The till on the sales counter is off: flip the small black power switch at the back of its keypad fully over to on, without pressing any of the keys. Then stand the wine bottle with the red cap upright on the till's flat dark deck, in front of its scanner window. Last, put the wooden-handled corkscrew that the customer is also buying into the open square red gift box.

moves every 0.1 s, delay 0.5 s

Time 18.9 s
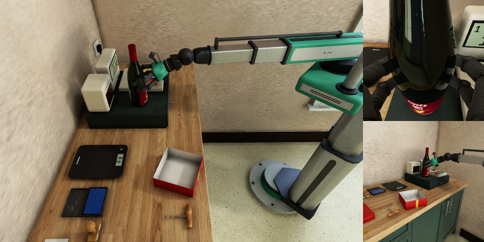C544 R453647463411543486484500599072t518455646i518543646m482544646r482455646e533620476

Rt500497500i500502500m500503500r500497500
Rt500496500i500503500m500503500r500496500
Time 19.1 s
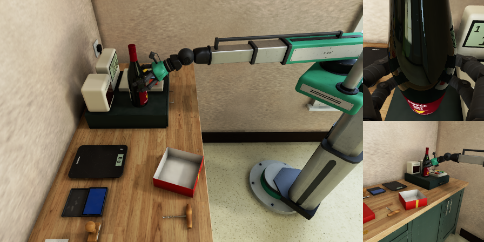C544 R453647463411543486484500599072t518455646i518543646m482544646r482455646e533620475

Rt500489500i500513500m500511500r500489500
Rt500481500i500520500m500519500r500482500
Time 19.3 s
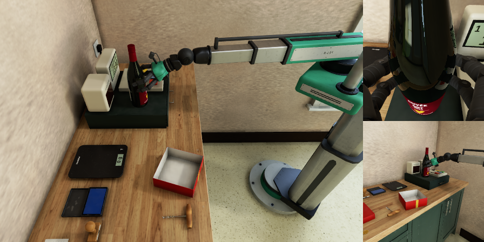C544 R453647463411543486484500599075t518454647i518545647m482545647r482454647e532620475

Rt500487500m500517500
Rt500490500
hold
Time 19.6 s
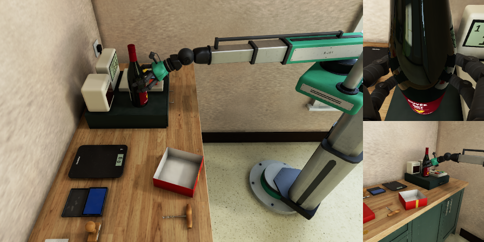C544 R453647463411543486484500599079t518452647i518547647m482547647r482452647e533620475

hold
Rt500501500
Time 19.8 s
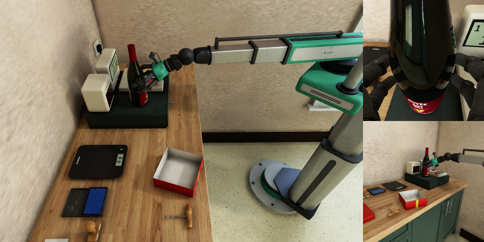C544 R453647463411544486484500599092t518445647i518554647m482553647r482446647e533620475

hold
hold
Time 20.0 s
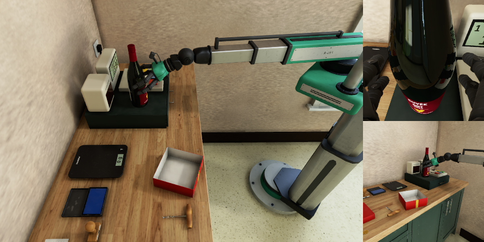C544 R453647463411544486484500599114t518435647i518565647m482565647r482435647e533620475

hold
R510500501t500508500i500492500m500492500r500508500
